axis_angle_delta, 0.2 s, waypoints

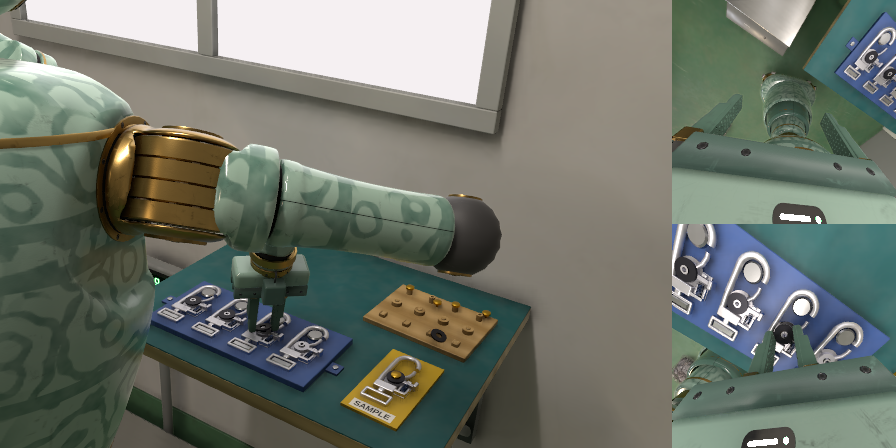R 371 -232 36, 15 14 -98, 46 -89 -5, 26. L 318 99 199, 0 0 -100, 1 -100 0, 110. Camera -477 -493 629, 89 16 -42, 21 -98 6

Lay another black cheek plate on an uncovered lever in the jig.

right position: -0.1 0.0 0.0; rotation: 0.56 -0.83 0.00 3.0; gripper: 2.3
left position: 0.0 0.0 0.0
